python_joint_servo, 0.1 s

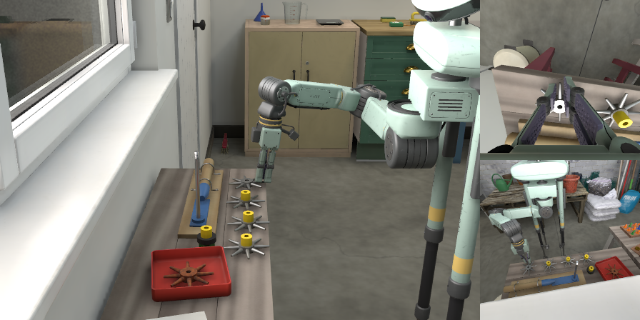R joints 84 91 -74 127 -82 96 -150, 602 -130 30, 12 3 -99, -23 97 0, 13. Torso joints 513. Base. Camera 521 1411 644, 9 -93 -35, -100 -9 0
arm.servo_j([1.469, 1.596, -1.284, 2.208, -1.439, 1.680, -2.624])
arm.gripper.move(0.013)
torso.move(0.513)
base.move(0.000, 0.000, 0.000)

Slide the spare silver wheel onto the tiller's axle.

arm.servo_j([1.472, 1.586, -1.300, 2.215, -1.456, 1.671, -2.624])
